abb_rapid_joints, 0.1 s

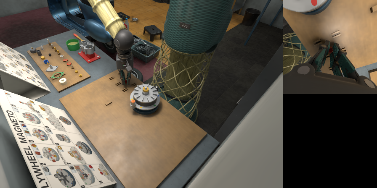R joints 125 37 37 128 -83 -51 45, 567 -162 46, 0 0 -100, 51 -86 0, 12. Torso joints 683. Base. Camera 1115 207 655, -60 -30 -74, -48 88 3
MoveAbsJ [125.4,37.2,37.5,128.2,-83.2,-51.1,45.2], vmax, fine, tool0;
g_MoveTo 12.2;
Set_torso [682.7];
Set_base [0.0,0.0,0.0];

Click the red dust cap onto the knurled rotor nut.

MoveAbsJ [128.1,36.9,40.5,127.5,-77.8,-54.1,42.0], vmax, fine, tool0;
g_MoveTo 0.0;
